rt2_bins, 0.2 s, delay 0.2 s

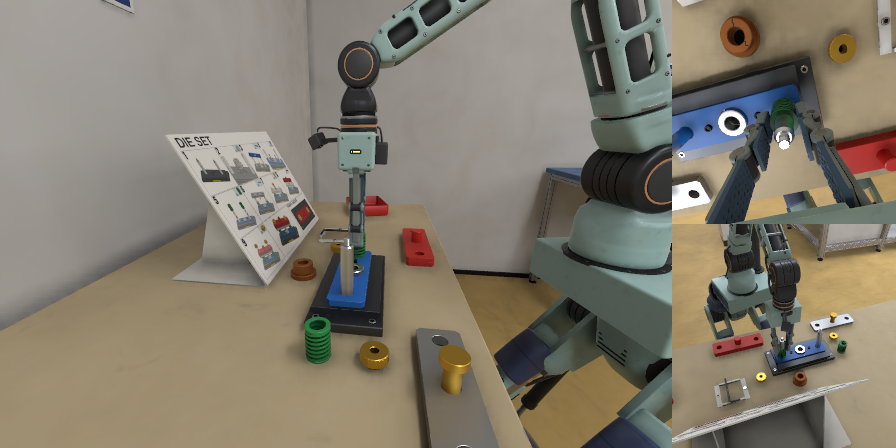R 488 -70 84, 0 -1 -100, -23 -97 1, 30. Base. Camera 565 467 272, -7 -95 -30, -100 7 -1

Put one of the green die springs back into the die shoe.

0 128 128 128 128 128 128 158 128 128 128
